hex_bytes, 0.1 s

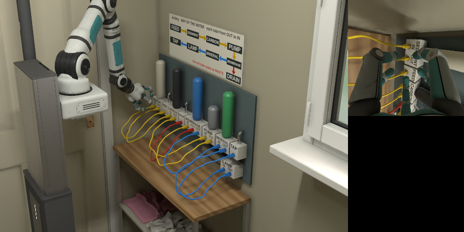R -154 895 2398, 49 65 58, 87 -36 -32, 60, tips 0 -38 147, 36 -12 147, 22 31 146, -23 31 147, -37 -12 147. Base. Camera 1956, 0 38 93, 100 1 0

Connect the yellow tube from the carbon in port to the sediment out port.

8118027E184C7F86BE9F4800800800800800800800800800800800800800800800800800800
